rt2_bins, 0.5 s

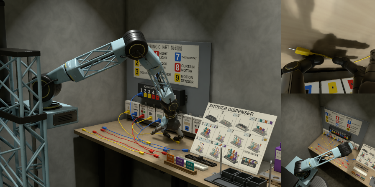R 781 -232 10, 38 24 -89, -18 97 18, 23, tips 0 -24 157, 30 125 156, 0 22 160, -30 125 157. Base. Camera -885 -1632 700, 69 70 -18, 71 -70 0

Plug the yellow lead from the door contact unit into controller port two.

0 81 132 129 128 128 128 215 128 128 129 128 128 128 128 128 128 128 128 128 128 128 128
